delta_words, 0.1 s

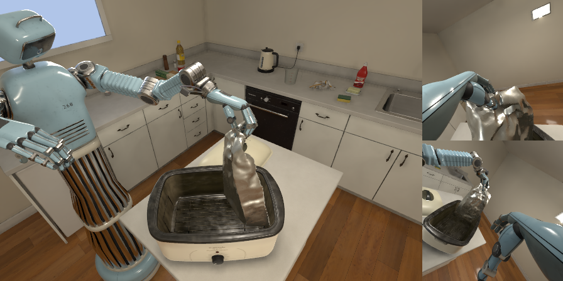R -463 391 455, 0 100 0, 99 0 -11, 108, tips 16 23 126, 25 155 127, 7 155 127, -11 156 122, -28 156 103. L 66 436 594, -3 94 -35, -95 9 31, 0, tips 15 -84 125, 24 -91 127, 7 -92 128, -11 -91 122, -27 -93 106. Camera 970, -3 61 79, 100 5 0

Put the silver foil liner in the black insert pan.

R right 1 away 1m500500500 L right 16 down 10 away 13 tipnear 1 cw 5 tipright 2t503482491i498512495m499508497r500500500l500500500
